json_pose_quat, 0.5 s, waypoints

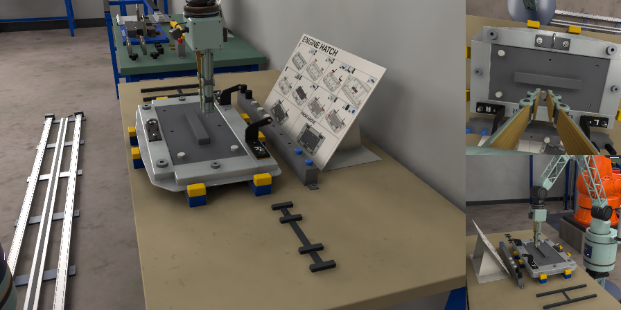R 699 210 135, 2 0 -100, 1 100 0, 18. Camera 468 -842 558, 24 84 -48, 96 -28 0
{"arm": {"position": [0.699, 0.210, 0.135], "rotation": [0.012, 0.006, 1.000, 0.000], "gripper": 0.018}}

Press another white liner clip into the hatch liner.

{"arm": {"position": [0.606, 0.220, 0.118], "rotation": [-0.001, 0.001, 1.000, -0.001], "gripper": 0.008}}
